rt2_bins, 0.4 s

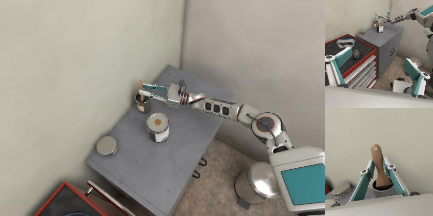R 633 -851 172, 99 -6 14, -6 -100 0, 28. L 394 110 330, 19 -91 -36, -98 -13 -17, 144. Camera 458 -296 900, 9 -53 -84, -99 -13 -2

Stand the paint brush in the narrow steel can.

0 128 128 128 128 128 128 144 128 128 128 128 128 128 0
